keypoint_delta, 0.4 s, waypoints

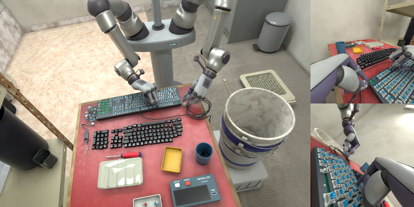R -81 761 585, 29 82 -50, 68 -54 -49, 0, tips 24 49 88, 22 52 137, 6 36 98, -11 31 89. L 69 751 598, -60 80 4, 13 5 99, 0, tips 18 -42 137, 23 -57 139, 5 -35 95, -11 -30 88. Camera 1546, -9 79 61, 99 11 0

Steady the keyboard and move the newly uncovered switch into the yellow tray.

R501513500497503504497504504t500500500i499494497m500500500r500500500 L498505499505504509504504490t499513500i501483500m500499503r500500500
